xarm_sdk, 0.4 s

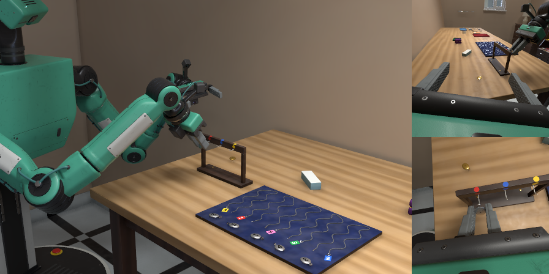R 669 100 902, 18 59 -79, 95 -30 0, 19. L 522 372 953, 84 -53 -7, -54 -83 -14, 110. Camera 1348 -1061 1366, -47 82 -31, 87 49 -1
right.set_servo_cartesian([668.7, 99.5, 902.4, -179.7, -38.2, 72.5])
right.set_gripper_position(148)
left.set_servo_cartesian([521.5, 372.5, 952.7, -116.3, -80.8, -96.2])
left.set_gripper_position(850)

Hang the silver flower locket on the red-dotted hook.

right.set_servo_cartesian([670.2, 103.7, 894.9, -179.7, -38.3, 72.9])
right.set_gripper_position(118)
left.set_servo_cartesian([521.4, 372.6, 952.7, -116.0, -80.7, -96.4])
